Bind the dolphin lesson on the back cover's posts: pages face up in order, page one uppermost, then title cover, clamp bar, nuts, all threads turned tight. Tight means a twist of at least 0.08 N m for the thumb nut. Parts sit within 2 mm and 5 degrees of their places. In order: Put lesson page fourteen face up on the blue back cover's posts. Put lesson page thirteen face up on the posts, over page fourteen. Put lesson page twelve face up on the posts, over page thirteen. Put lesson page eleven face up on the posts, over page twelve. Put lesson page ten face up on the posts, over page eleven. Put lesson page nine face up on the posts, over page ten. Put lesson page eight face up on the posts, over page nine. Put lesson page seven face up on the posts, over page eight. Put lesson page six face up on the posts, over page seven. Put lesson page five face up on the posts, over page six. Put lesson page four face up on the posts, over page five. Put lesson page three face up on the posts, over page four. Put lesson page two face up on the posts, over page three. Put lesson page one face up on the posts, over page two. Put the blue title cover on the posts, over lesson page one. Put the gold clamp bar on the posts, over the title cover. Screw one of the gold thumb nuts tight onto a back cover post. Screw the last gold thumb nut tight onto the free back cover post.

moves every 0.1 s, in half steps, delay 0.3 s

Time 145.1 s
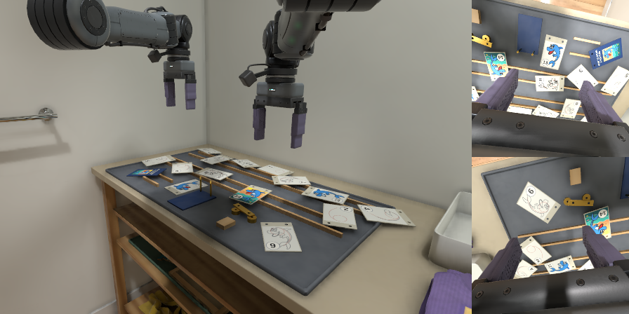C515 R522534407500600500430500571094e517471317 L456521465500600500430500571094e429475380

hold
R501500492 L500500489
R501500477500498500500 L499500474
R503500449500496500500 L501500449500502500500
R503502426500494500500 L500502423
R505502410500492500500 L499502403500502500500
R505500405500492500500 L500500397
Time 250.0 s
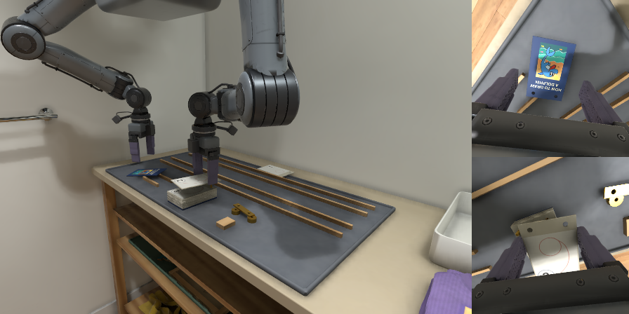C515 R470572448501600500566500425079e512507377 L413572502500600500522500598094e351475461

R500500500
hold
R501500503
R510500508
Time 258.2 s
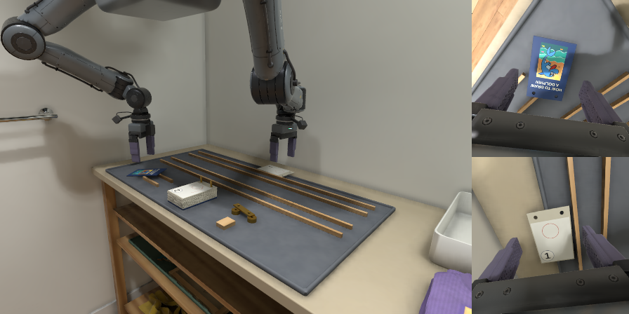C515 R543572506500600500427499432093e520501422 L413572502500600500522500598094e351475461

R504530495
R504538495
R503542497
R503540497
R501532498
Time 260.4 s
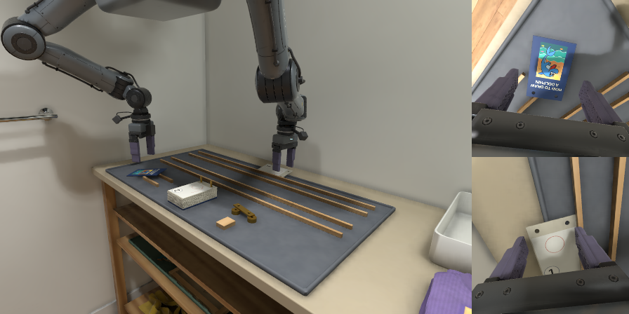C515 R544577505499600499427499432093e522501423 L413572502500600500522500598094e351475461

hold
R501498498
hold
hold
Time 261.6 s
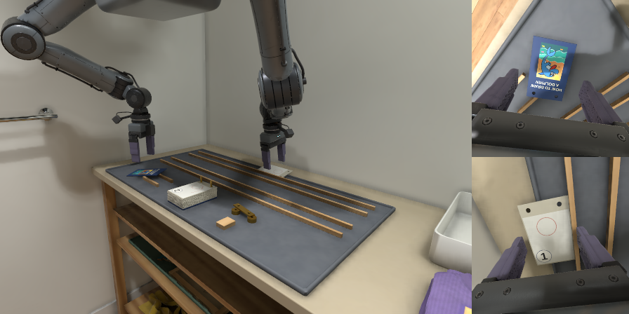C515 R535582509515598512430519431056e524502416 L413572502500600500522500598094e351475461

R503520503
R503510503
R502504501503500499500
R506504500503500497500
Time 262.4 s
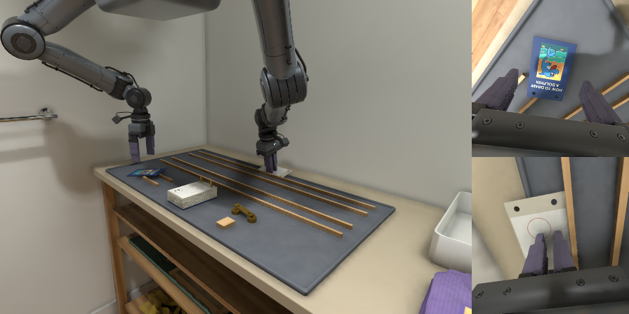C515 R535586509517597515430522432014e526502417 L413572502500600500522500598094e351475461

R511496498501500498500
R508486497501500498540
R503470499501500498540
R502458501497500501540
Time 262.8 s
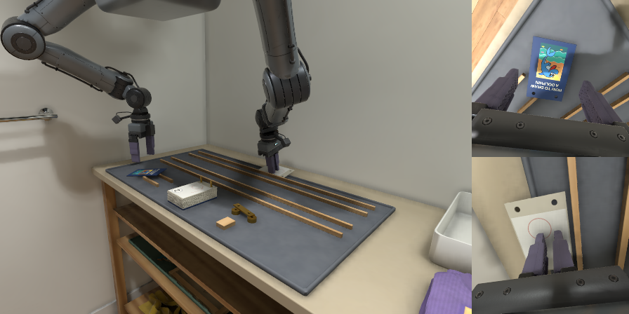C515 R537586509518597516430524432013e527502416 L413572502500600500522500598094e351475461

R511460498489500511540
R520466493484500519540
R523470490482500525540
R521474489480500522534
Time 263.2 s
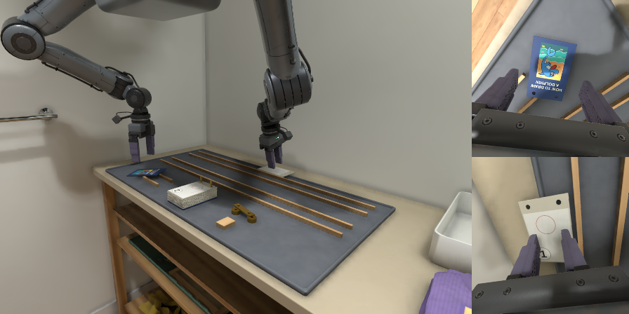C515 R539577508513598511429517431054e526502415 L413572502500600500522500598094e351475461

R513484494488500515500
hold
hold
hold
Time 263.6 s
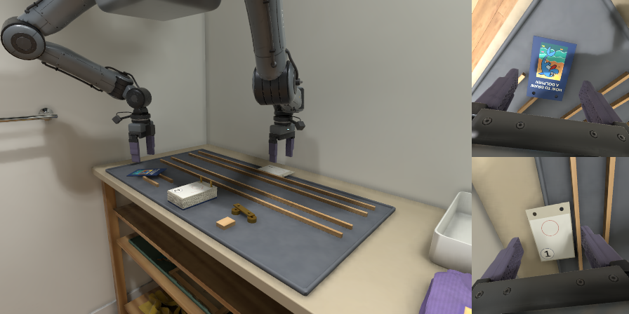C515 R543572507499600500428500430094e520501423 L414572502500600500522500598094e351475461

R503514497
R507530492
R509540488498498499500
R507542492
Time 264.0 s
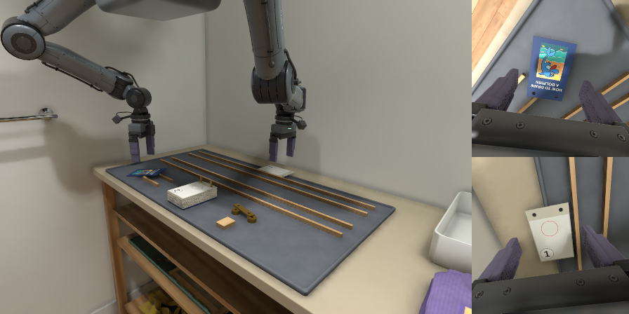C515 R543575506500600500428500430094e521501423 L413572502500600500522500598094e351475461

R506540496
R503534497
R501524498
R500514500
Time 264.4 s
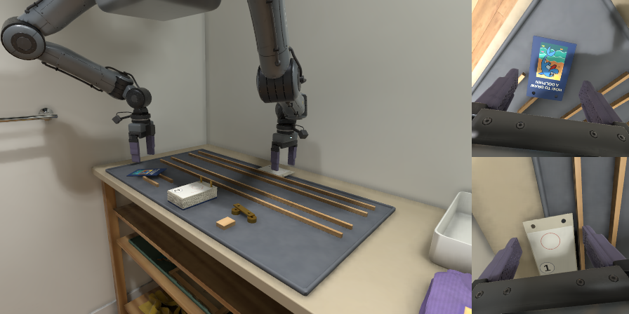C515 R545583505500600499429499430094e524500424 L413572502500600500522500598094e351475461

R500510500500500500477
hold
hold
hold
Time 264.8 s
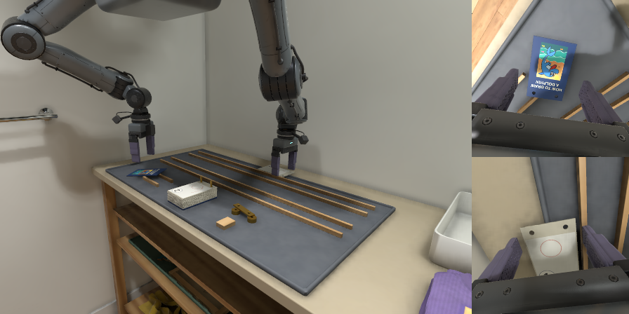C515 R545586505499600499429498430094e525499425 L413572502500600500522500598094e351475461

R505508504504502495500
hold
hold
hold
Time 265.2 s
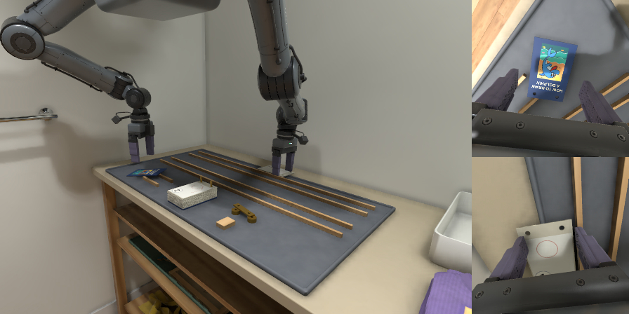C515 R544586504497600497430496429073e525499426 L413573502500600500522500598094e351475461

R508486507505502493515
R508464507505502493520
R504446501
R501444498
R500460500503500499500
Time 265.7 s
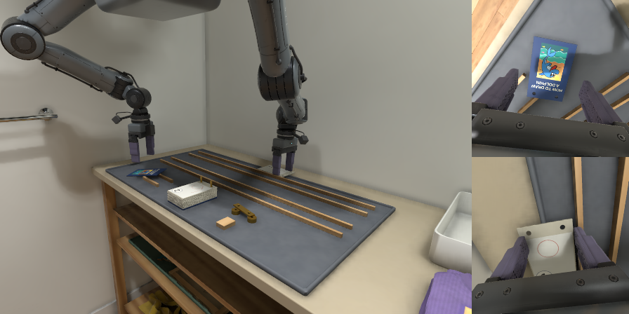C515 R545582505499600498429498430077e524500424 L414572502500600500522500598094e351475461

R499478502
R500490500
hold
hold
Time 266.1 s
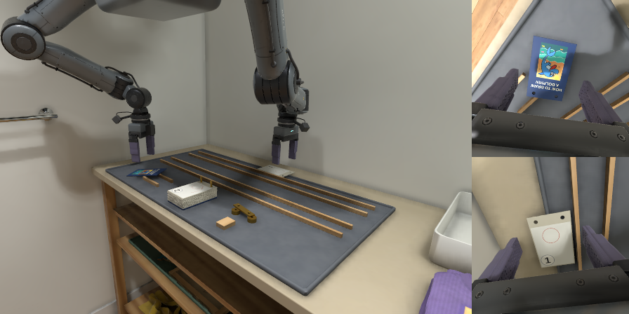C515 R545573505500600500429500430093e521501422 L413572502500600500522500598094e351475461

R496516505
R493532508
R492540510500502500500
R492542510
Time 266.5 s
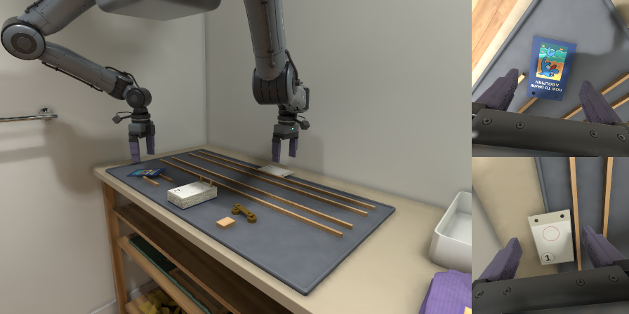C515 R544574505500600500429500430093e521501422 L413572502500600500522500598094e351475461

R493538506499500502500
R497532501
R500524500500500500500
R500516500
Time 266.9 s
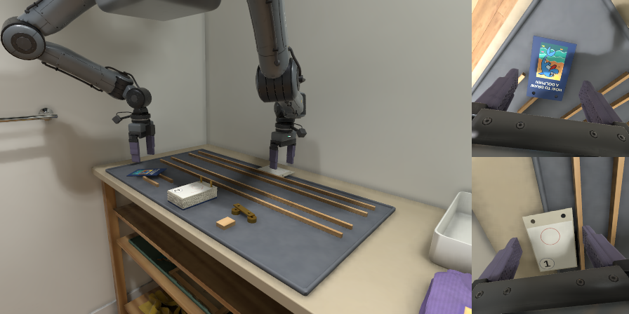C515 R543582507500600499428499430093e524499426 L413572502500600500522500598094e351475461

hold
R500508500501500498477
hold
hold
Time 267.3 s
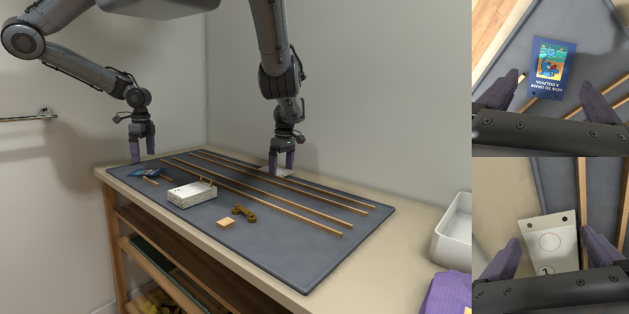C515 R543586507498600498429498430094e524498427 L414572502500600500522500598094e351475461

hold
hold
R509508506
hold
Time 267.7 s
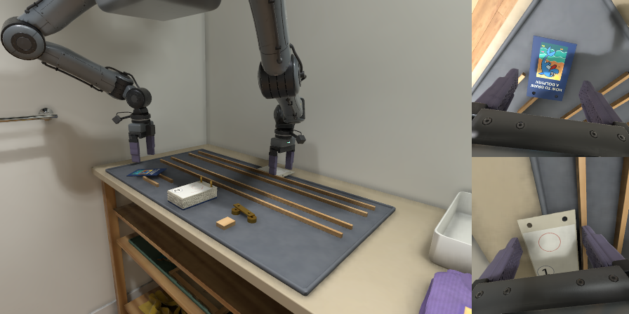C515 R542586506498600498429497429079e524498428 L413572502500600500522500598094e351475461

hold
R509494506
R510482506504504495460
R508484501498502499460
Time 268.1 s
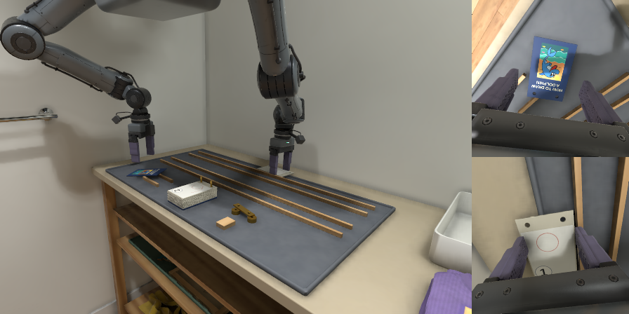C515 R541586506497600497429496429073e524498428 L413573502500600500522500598094e351475461

R507492498493500508460
R509500504491500512460
R508504507489500511471
R503508503493500508500
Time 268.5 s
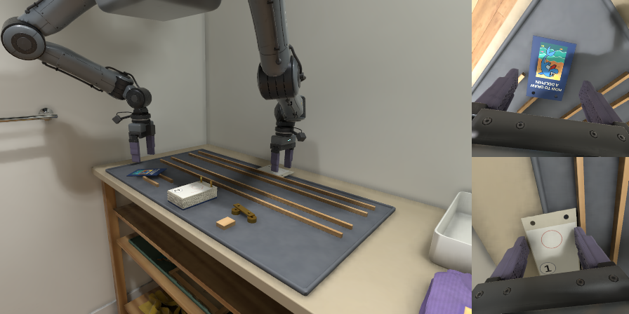C515 R543583506495600495428493430058e525497429 L413572502500600500522500598094e351475461

R499510502496500505500
R499514497
R502510501
R500508500
